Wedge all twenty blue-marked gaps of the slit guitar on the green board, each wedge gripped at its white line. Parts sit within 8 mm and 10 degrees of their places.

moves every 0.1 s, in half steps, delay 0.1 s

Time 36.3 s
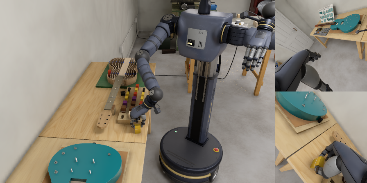C532 R491708498499600509402500482016t515525625i515569626m507543574r490540566l479539559e500638575 L614604474500600500563500578096t515512623i521394624m504394625r487393622l472396602e695600506

Rt501514496i502487496m500500497r500500497
Rt501515496i501485496m500500497r500500497l501501497
Rt501516496m500500497r500500497
Ri502486497m500500497r500500497l500500498
Rm500500497r500500497l500500498
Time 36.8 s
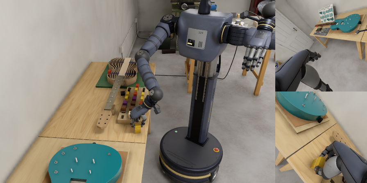C532 R491708498499600509402500482015t515525624i515567625m507544569r490540561l479540555e500638575 L614604474500600500563500578096t515512623i521394624m504394625r487393622l472396602e695600506

R500482502
R500452502i502485496m500500497r500501498l500501498
R498420500500498500500
R496402502500496500500e465452508
R493406523500490500500m500501498r499501499l500501499e449452526
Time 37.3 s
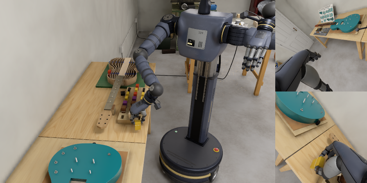C532 R491699498498600509402500482015t515526624i515567625m507544565r490541558l479541552e497635576 L614604474500600500563500578096t515512623i521394624m504394625r487393622l472396602e695600506

R482426556500482500500
R473454585500476500500
R469478600502474500500r500501499
R468494606502476500500
R468500606502476498500e443488617
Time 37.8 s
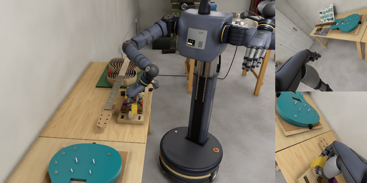C532 R486682514496600508406499466015t515526624i515567625m507545563r490542557l478542551e479627593 L614604474500600500563500578096t515512623i521394624m504394625r487393622l472396602e695600506

R470502606502476498500e451480620
R469500604502474500500e462480625
R468500606500474500500e474478628
R468500606500476498500
R468498606500476498500
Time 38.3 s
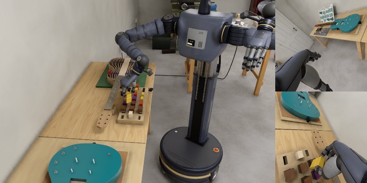C532 R478682542495600507416499445015t515526624i515567625m507545563r490542556l478542551e467622625 L614604474500600500563500578096t515512623i521394624m504394625r487393622l472396602e695600506

R467498604502476500500
R469498604502476500500
R469500604500476500500
R468500606500476500500
R468498606500476498500
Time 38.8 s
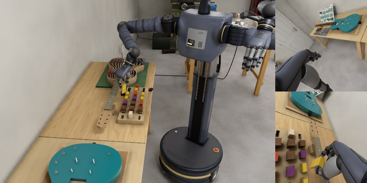C532 R470681567493600506429500429015t515526624i515567625m507545563r490542556l478542551e470614662 L614604474500600500563500578096t515512623i521394624m504394625r487393622l472396602e695600506

R469498604500476498500
R469498604500476500500
R467500604500476500500
R467500604500474500500e571456573
R471498598500476498500
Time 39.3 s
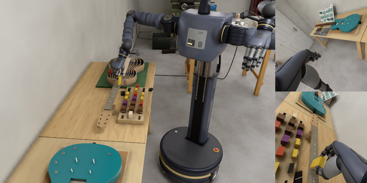C532 R460681598492600504449500414015t515526624i515567625m507545563r490542556l478542551e487601690 L614604474500600500563500578096t515512623i521394624m504394625r487393622l472396602e695600506

R474498587500480500500
R475500579500480500500
R474500575502482500500
R474498573502484500500e535496524
R478498573500482500500e542522532
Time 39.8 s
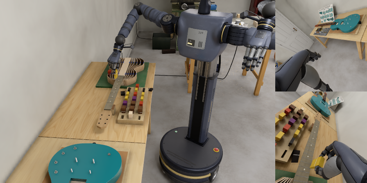C532 R453681619492600503464500407015t515526624i515567625m507545563r490542556l478542551e499590699 L614604474500600500563500578096t515512623i521394624m504394625r487393622l472396602e695600506

R475498583500478500500e542534532
R473500598500476500500
R469500602498478500500
R471502600500482500500e528538517
R475512583
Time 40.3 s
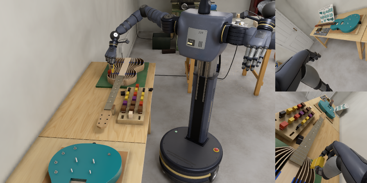C532 R445681645491600501483499401015t515526624i515567625m507545563r490542556l478542551e510598707 L614604474500600500563500578096t515512623i521394624m504394625r487393622l472396602e696600507

R481522563502496500500
R488518536
hold
R500500500500500500500
hold
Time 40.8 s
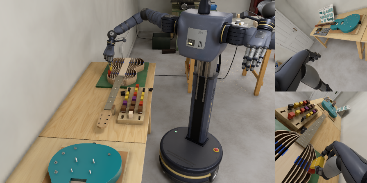C532 R441684659491600501488500401015t515526624i515567625m507545563r490542556l478542551e511603708 L614604474500600500563500578096t515512623i521394624m504394625r487393622l472396602e695600507

R500502500t502517496i502483495r500501499
R502520500498500502500t503520495i503480494
R502542500497500506500t503521494i503479493
R502552500
R500550502t502521494
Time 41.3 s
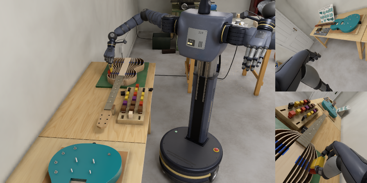C532 R441688658489599500488498401015t516526624i515567625m507545563r490543556l478542551e511605708 L614604474500600500563500578096t515512623i521394624m504394625r487393622l472396602e695600506

R500542504
R502536504
R501532506
R501530508
R500520504
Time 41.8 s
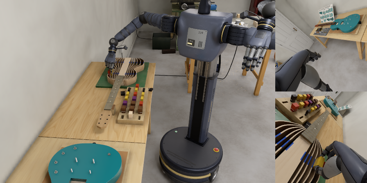C532 R441700659488599499488498401015t516526624i515567625m507545563r490543556l478542551e509610706 L614604474500600500563500578096t515512623i521394624m504394625r487393622l472396602e695600506

R500508502
hold
hold
R500498502
R500492500
